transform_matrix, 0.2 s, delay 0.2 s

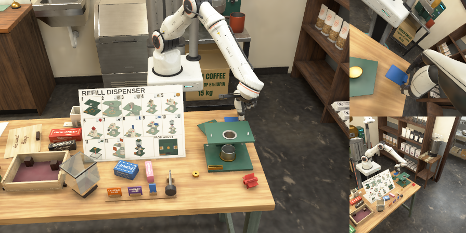R 439 331 24, 0 8 -100, -99 11 1, 28, tips 21 32 176, 22 101 178, 9 62 105, -14 58 92, -30 56 82. Base. Camera 1609 -10 940, -80 2 -61, 5 100 -3
matrix: -0.115 -0.993 0.001 0.439 -0.990 0.114 0.081 0.331 -0.080 0.008 -0.997 0.024; gripper: 0.028; thumb: 0.021 0.032 0.176; index: 0.022 0.101 0.178; middle: 0.009 0.062 0.105; ring: -0.014 0.058 0.092; little: -0.030 0.056 0.082
base: 0.000 0.000 0.000

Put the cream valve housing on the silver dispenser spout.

matrix: -0.115 -0.993 0.002 0.437 -0.990 0.114 0.081 0.331 -0.080 0.008 -0.997 0.070; gripper: 0.056; thumb: 0.021 0.012 0.176; index: 0.021 0.121 0.178; middle: 0.008 0.062 0.105; ring: -0.014 0.057 0.093; little: -0.030 0.056 0.084
